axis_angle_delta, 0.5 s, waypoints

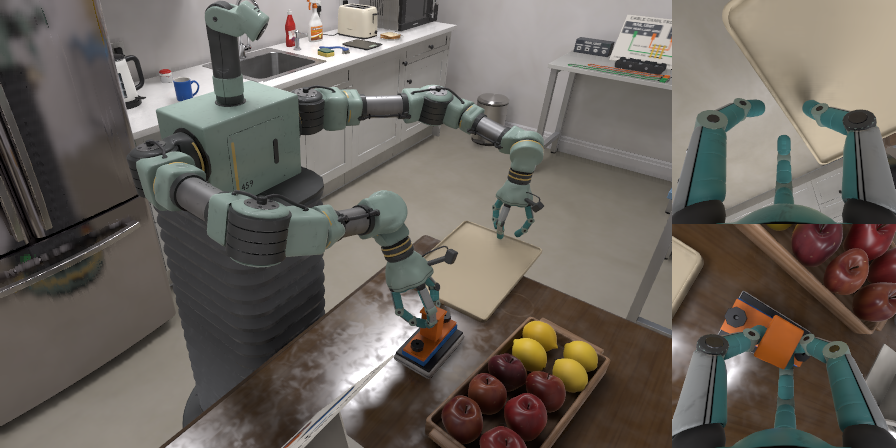R 572 8 90, 50 3 -87, 6 -100 0, 18, tips 0 -29 147, 6 8 142, -7 8 143. L 516 514 23, 0 -12 -99, 1 -99 12, 50, tips 0 33 146, 29 -17 146, -29 -17 146. Base. Camera 910 -665 798, -55 63 -55, 76 65 -1

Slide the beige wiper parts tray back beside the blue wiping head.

right position: -0.9 -4.3 -0.1; rotation: -0.33 0.85 -0.42 0.3; gripper: 0.3; thumb: 0.0 3.5 -1.9; index: -0.2 -2.2 -0.8; middle: 0.1 -2.1 -0.7
left position: 0.0 0.0 -0.1; rotation: 0.88 0.40 0.27 0.1; gripper: 5.0; thumb: 0.0 0.0 0.0; index: -0.1 0.0 0.0; middle: 0.0 0.1 0.0
base: 0.0 0.0 0.0
